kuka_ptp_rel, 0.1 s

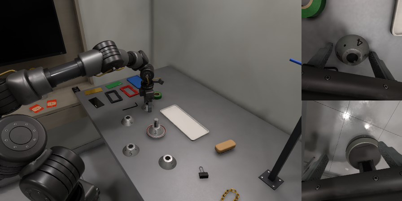R joints 130 -16 -127 76 -48 48 -172, 523 68 184, 0 0 -100, 0 -100 0, 110. L joints 110 47 122 58 54 34 15, 361 787 12, 0 0 -100, 62 -78 0, 82. Torso joints 608. Camera 745 -50 674, -33 76 -56, 92 40 0

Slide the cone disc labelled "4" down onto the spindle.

R: PTP_REL {A1 -0.02, A2 -0.13, A3 -0.06, A4 -0.18, A5 -0.01, A6 0.11, A7 -0.03}
L: PTP_REL {A1 -0.15, A2 0.20, A3 0.25, A4 -0.35, A5 -0.04, A6 0.17, A7 0.08}
